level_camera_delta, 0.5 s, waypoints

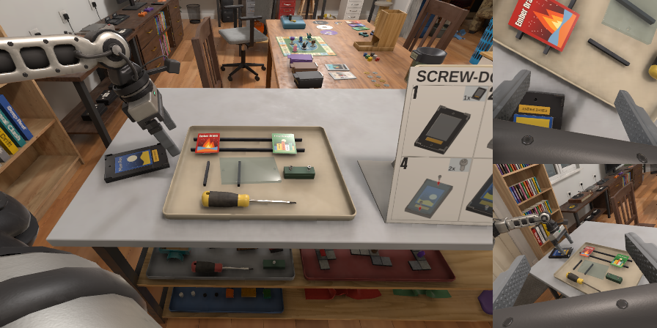R 277 -7 133, -66 15 74, 75 5 66, 110. L -172 338 456, 32 94 7, 29 -2 -96, 98. Base. Head 34 43. Camera 433, 0 68 73, 100 0 0

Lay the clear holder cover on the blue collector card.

L642494480503513499500 B500500500 E500500
